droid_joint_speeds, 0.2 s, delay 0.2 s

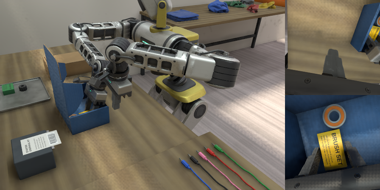R joints 94 5 -102 99 71 -79 97, 427 53 20, 36 0 -93, 0 -100 0, 54. L joints 121 63 -107 111 114 -88 47, 393 246 162, 0 -18 -98, 0 -98 18, 0. Torso joints 284. Base. Camera 680 871 607, -46 -73 -51, -85 53 1

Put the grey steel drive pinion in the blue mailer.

[0.11, 0.03, 0.13, 0.03, 0.13, -0.11, -0.05, 0.51, 0.00, 0.00, 0.00, 0.00, 0.00, 0.00, 0.00, 1.00, 0.000, 0.000, 0.000, 0.00]
